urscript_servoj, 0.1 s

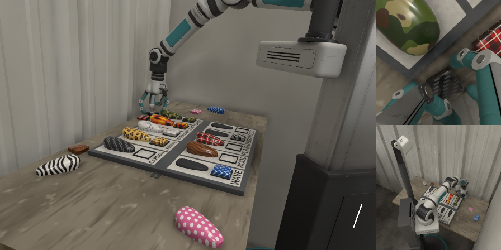R joints -45 75 59 1 46 -3, 536 477 18, 0 1 -100, 68 73 0, 76, tips 0 28 100, 35 -11 147, 31 42 147, -34 46 146, -35 -12 147. Torso joints 866. Base. Camera -587 659 330, 91 -28 -31, -26 -96 9
servoj([-0.7824, 1.3154, 1.0211, 0.0110, 0.8000, -0.0500])
rq_move(133)
set_thumb([0.000, 0.028, 0.100])
set_index([0.035, -0.011, 0.147])
set_middle([0.031, 0.042, 0.147])
set_ring([-0.034, 0.046, 0.146])
set_little([-0.035, -0.012, 0.147])
set_torso([0.866])
set_base([0.000, 0.000, 0.0000])

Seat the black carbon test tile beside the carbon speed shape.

rq_move(142)
set_thumb([0.000, 0.028, 0.101])
set_middle([0.026, 0.036, 0.147])
set_ring([-0.029, 0.040, 0.146])
set_base([0.000, 0.000, -0.0002])
